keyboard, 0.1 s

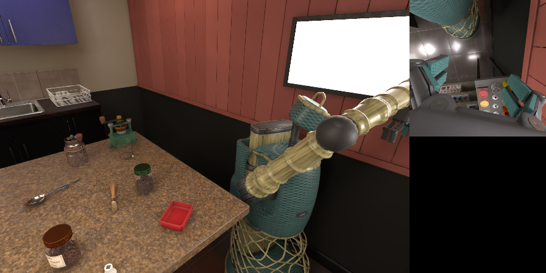R 831 403 857, 0 100 0, 95 0 31, 112. Base. Camera 637, 0 41 91, 100 0 0

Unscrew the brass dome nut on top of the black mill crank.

B 1 0 -0.1
